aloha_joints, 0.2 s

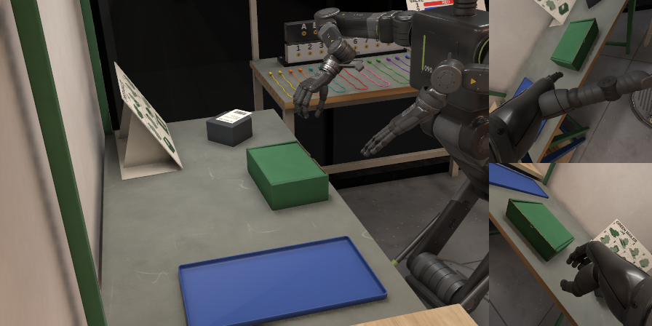R joints 83 70 -93 142 33 -63 72, 395 -195 985, 22 6 -97, 95 23 23, 36, tips 15 22 125, 21 72 125, 4 72 125, -12 73 122, -28 75 109. L joints 116 76 -110 125 93 -62 9, 372 264 1027, -11 9 -99, -76 64 14, 96, tips 121 2 38, 26 -141 100, 5 -152 103, -17 -142 101, -37 -123 86. Torso joints 317. Base. Camera 1193 1300 1646, -31 -84 -44, -92 38 -6
[2.033, 1.332, -1.921, 2.190, 1.622, -1.075, 0.161, 1.00, 0.121, 0.002, 0.038, 0.026, -0.141, 0.100, 0.005, -0.152, 0.103, -0.017, -0.142, 0.101, -0.037, -0.123, 0.086, 1.452, 1.229, -1.620, 2.476, 0.575, -1.100, 1.260, 0.37, 0.015, 0.022, 0.125, 0.021, 0.072, 0.125, 0.004, 0.072, 0.125, -0.012, 0.073, 0.122, -0.028, 0.075, 0.109, 0.317, 0.000, 0.000, 0.000]

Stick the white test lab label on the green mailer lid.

[2.033, 1.332, -1.921, 2.190, 1.621, -1.075, 0.161, 1.00, 0.122, -0.001, 0.032, 0.026, -0.141, 0.100, 0.005, -0.152, 0.103, -0.017, -0.142, 0.101, -0.037, -0.122, 0.088, 1.418, 1.491, -1.621, 2.437, 0.604, -0.792, 1.063, 0.37, 0.015, 0.021, 0.125, 0.021, 0.072, 0.125, 0.004, 0.072, 0.125, -0.012, 0.073, 0.122, -0.027, 0.075, 0.109, 0.317, 0.000, 0.000, 0.000]
